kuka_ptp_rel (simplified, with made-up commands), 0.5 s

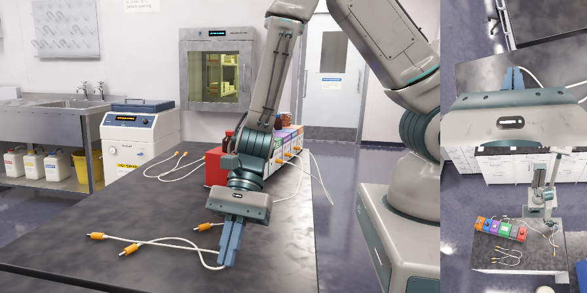R joints -7 33 4 135 -86 -36 18, 426 202 887, 10 63 -77, 99 -15 0, 2. Torso joints 545. Base. Camera 319 667 1203, 24 -94 -24, -97 -25 1

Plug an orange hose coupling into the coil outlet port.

PTP_REL {A1 -0.05, A2 -0.03, A3 -0.01, A4 0.00, A5 0.02, A6 0.05, A7 0.04}
GRIP(22.3)
